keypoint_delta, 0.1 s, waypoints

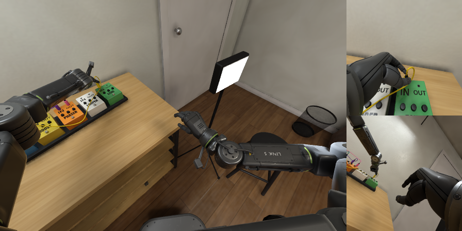R 19 394 316, -54 56 63, -37 -83 43, 15, tips 13 20 104, 13 59 106, 5 37 62, -8 34 56, -18 33 50. L -416 435 619, 24 71 66, 94 0 -35, 4, tips 13 -27 104, 13 -51 105, 5 -36 62, -8 -34 55, -18 -33 50. Base. Head -6 49. Camera 556, 0 76 65, 100 0 0

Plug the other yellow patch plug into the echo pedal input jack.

R500500501499497501502505497t500501500i500499500m500500500r500500500l500500500 L500501498495500504504499501t500496500i501506500m500500499r500500500l500500500 B500500500 E499500
